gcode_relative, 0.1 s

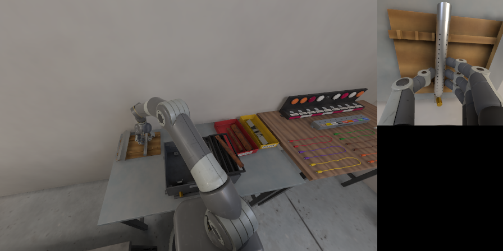R 664 361 20, 0 10 -99, -1 99 10, 20, tips 0 -23 176, 30 20 178, 0 20 178, -30 23 179. Base. Camera 19 142 788, 68 -12 -72, -18 -98 0

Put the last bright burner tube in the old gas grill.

G91 G1 X0.0 Y-0.2 Z4.1 A0.0 B0.0 C0.0 S4.5
M100 (thumb) 0.0 1.0 0.0
M100 (index) 0.0 -1.1 0.0
M100 (middle) 0.0 -1.1 0.9
